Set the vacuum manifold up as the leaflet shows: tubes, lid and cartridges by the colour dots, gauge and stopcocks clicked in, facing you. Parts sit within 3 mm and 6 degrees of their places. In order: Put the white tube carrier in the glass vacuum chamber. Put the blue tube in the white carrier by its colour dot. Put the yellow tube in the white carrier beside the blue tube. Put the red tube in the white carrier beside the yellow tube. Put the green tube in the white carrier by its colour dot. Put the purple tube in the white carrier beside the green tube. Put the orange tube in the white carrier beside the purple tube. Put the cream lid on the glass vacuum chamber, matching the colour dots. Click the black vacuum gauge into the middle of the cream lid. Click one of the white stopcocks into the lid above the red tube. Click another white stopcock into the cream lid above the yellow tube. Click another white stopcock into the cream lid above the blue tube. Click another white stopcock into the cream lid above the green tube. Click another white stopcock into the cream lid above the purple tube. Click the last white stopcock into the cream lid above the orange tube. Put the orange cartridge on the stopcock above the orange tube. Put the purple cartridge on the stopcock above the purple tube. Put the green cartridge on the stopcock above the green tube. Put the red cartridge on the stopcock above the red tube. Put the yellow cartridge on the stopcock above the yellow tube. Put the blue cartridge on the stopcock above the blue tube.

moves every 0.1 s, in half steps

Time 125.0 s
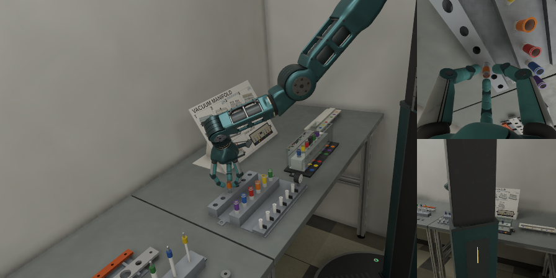C525 R495648484500600500484500401027t500478652i519511652m481511652e553566473

Rt500502500i498499500m502499500
Rt500508500i494496500m506496500
Rt500504500i497499500m503498500
Rt500504498i495497498m505497498
Rt500502500i499499500m501499500
Rt500504501i497498501m503498501
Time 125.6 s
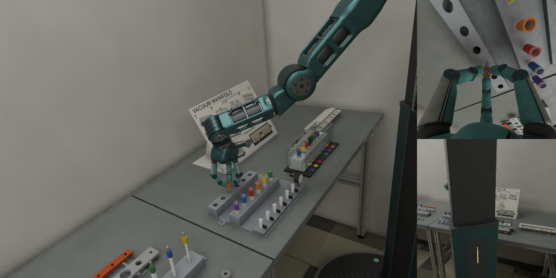C525 R495648484500600500484500401015t500484651i514508651m486508651e553566473

Rt500503501
Rt500499500i496498500m504498500
Rt500504498i495497497m505497497
Rt500510495i489494493m511494493
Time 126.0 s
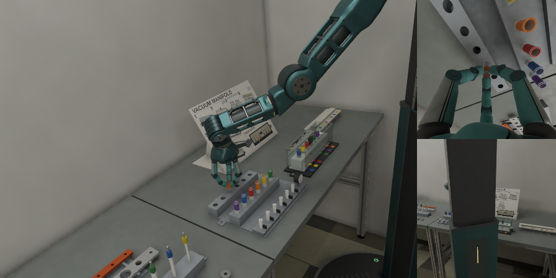C525 R495648484500600500484500401013t500485653i513507653m487507653e553566473

R500498500t500514493i485491490m515491490
R500490500
R500476500
R500454500
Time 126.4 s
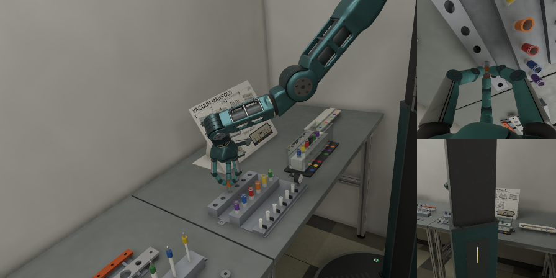C525 R495646484500600500484500401010t500488652i512507652m488507652e554567473

R502436502
R505432505
R514440512
R535454529
